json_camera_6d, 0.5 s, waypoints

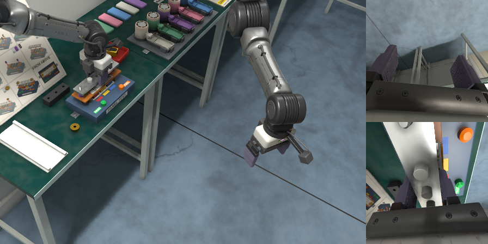R -295 -154 1334, -11 65 75, 85 46 -27, 40. L 221 82 1044, -12 65 75, -87 29 -39, 94. Base. Camera 1022, 12 -65 -75
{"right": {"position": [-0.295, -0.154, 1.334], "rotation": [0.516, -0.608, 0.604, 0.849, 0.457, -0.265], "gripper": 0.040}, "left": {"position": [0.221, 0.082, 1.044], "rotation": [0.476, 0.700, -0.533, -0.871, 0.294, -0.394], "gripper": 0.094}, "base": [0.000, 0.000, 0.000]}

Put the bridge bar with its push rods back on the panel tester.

{"right": {"position": [-0.295, -0.154, 1.334], "rotation": [0.516, -0.607, 0.604, 0.849, 0.457, -0.265], "gripper": 0.056}, "left": {"position": [0.221, 0.082, 1.044], "rotation": [0.476, 0.700, -0.533, -0.871, 0.294, -0.393], "gripper": 0.094}, "base": [0.000, 0.000, 0.000]}
